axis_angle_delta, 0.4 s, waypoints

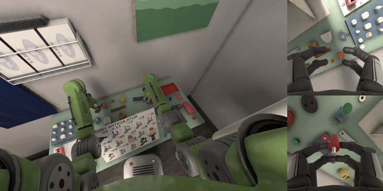R 572 -107 921, 0 1 -100, -85 52 0, 19, tips 19 -20 131, 18 16 131, -18 7 127, -18 -6 127. L 477 298 1014, 0 0 -100, 26 97 0, 35, tips 18 25 131, 18 -26 130, -18 -26 130, -18 26 131. Base. Head -7 56. Camera 106 -8 1682, 56 -7 -83, -12 -99 0

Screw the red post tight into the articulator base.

right position: -0.6 -11.8 1.1; rotation: -0.02 0.01 1.00 12.7; gripper: 0.5; thumb: 0.0 0.6 -0.3; index: 0.0 -0.9 -0.5; middle: 0.0 0.1 0.0; ring: 0.0 -0.1 0.0
left position: 0.0 0.0 0.0; index: 0.0 0.0 0.0; middle: 0.0 0.0 0.0; ring: 0.0 0.0 0.0
base: 0.0 0.0 0.0
